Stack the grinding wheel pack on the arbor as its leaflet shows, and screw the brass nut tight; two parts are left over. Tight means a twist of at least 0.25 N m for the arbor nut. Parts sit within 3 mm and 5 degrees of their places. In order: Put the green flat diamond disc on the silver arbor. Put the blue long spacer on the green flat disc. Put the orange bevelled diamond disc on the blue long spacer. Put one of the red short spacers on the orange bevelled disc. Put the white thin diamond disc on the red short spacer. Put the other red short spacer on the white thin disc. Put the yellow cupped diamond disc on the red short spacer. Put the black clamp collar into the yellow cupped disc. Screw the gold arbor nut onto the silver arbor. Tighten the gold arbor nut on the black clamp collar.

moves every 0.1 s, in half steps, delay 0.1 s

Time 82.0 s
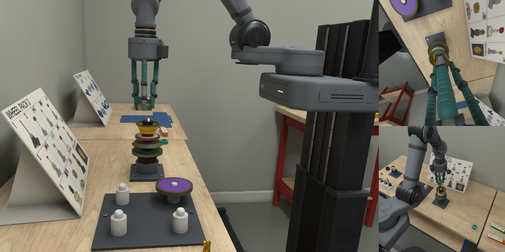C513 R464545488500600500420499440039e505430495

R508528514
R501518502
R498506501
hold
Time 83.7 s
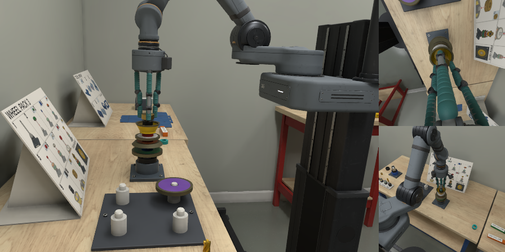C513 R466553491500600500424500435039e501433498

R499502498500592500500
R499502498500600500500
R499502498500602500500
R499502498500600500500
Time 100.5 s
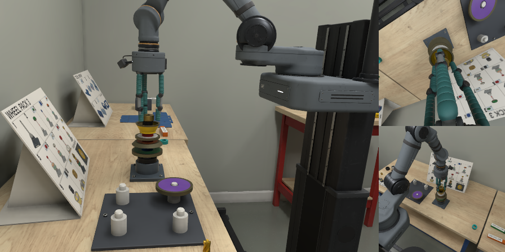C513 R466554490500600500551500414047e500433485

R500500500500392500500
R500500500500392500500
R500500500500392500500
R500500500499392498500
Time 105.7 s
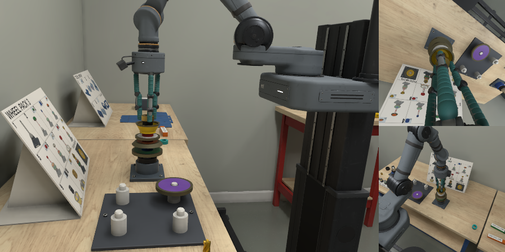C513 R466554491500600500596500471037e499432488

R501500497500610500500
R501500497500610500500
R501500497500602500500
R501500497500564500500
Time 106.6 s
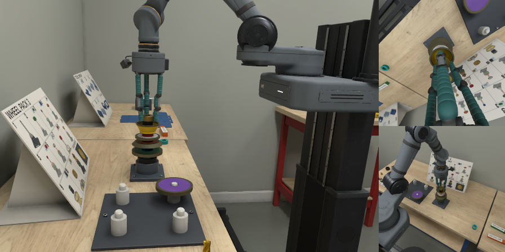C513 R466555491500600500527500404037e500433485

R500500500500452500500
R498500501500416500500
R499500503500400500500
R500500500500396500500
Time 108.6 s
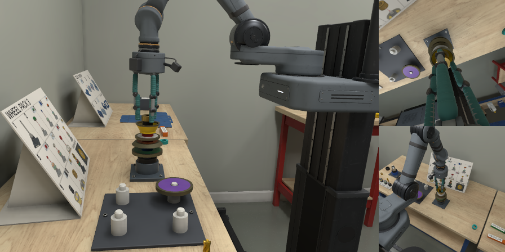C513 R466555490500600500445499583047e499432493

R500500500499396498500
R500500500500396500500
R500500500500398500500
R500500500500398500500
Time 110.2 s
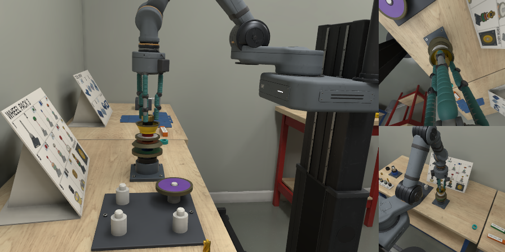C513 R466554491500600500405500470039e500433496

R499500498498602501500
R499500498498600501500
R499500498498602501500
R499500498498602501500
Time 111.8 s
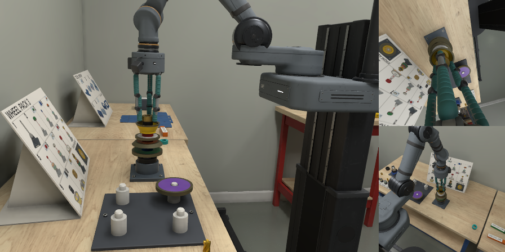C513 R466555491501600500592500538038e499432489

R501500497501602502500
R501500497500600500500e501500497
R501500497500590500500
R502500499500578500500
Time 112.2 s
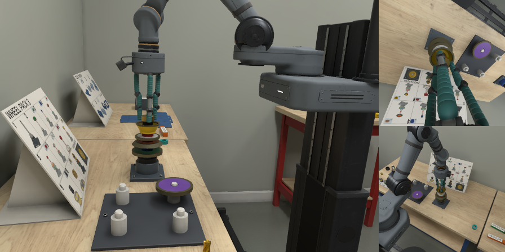C513 R466555491500600500594500465038e499432487

R501500497500572500500
R501500497500566500500
R501500497500542500500
hold
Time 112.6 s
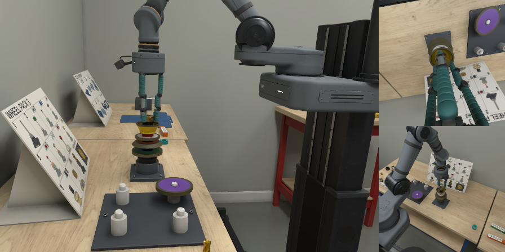C513 R466555491500600500563500422039e500433486

hold
R501500497500504500540
R501498497500504500540
R502498499500502500540
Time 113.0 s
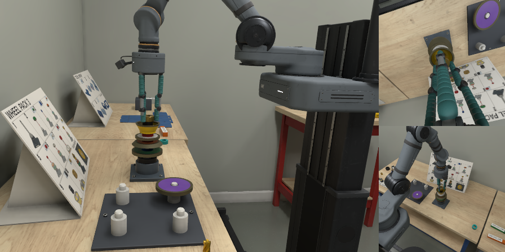C513 R466555491500600500558500419039e500433486

R500494500500500500540
R499478503500500500540
R499458503500500500540
R500434500500500500540
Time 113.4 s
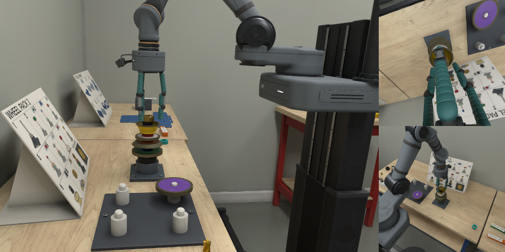C513 R466552490500600500557500418068e501432486

R502420499500500500540
R500420500500500500540
R500428500500500500533
R500444500
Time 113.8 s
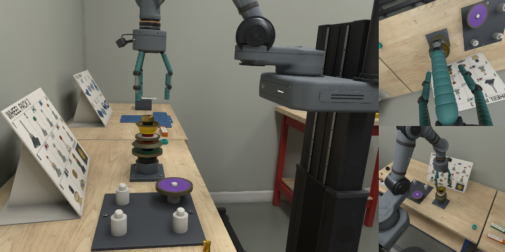C513 R466537490499600500557500418104e512425485

R500460500501500497500
R498480501
R498494501
hold
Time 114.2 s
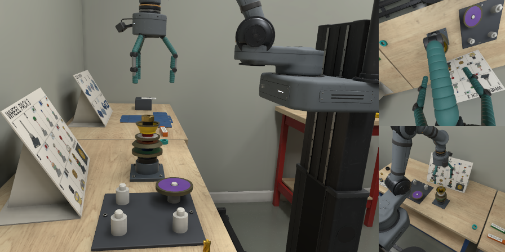C513 R466527490500600500557500418128e516423484

hold
hold
hold
hold
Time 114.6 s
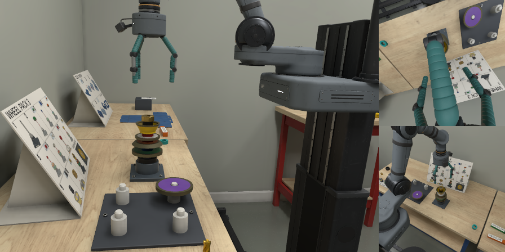C513 R466527490500600500557500418128e516423484

hold
hold
hold
hold
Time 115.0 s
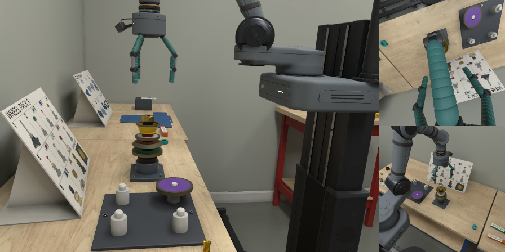C513 R466527490500600500557500418128e516423484

done
